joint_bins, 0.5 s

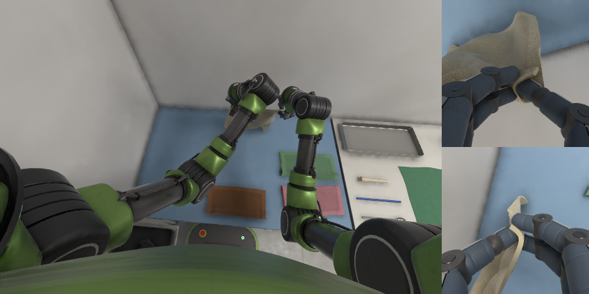R joints 1 8 115 18 -67 152, 618 -197 1032, 34 0 -94, -85 -42 -31, 0, tips 0 -4 141, 12 5 144, -12 7 144. L joints -34 28 88 -52 -104 -91, 618 -13 1031, 31 1 -95, 35 93 12, 0, tips 0 10 144, 12 -4 145, -12 -5 145. Torso joints 690. Base. Head 6 63. Camera 97 5 1675, 45 5 -89, 10 -99 0

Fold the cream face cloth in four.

128 128 128 128 128 128 0 128 128 128 128 128 128 128 128 128 128 128 128 128 128 128 0 128 128 128 128 128 128 128 128 128 164 128 128 128 128 128
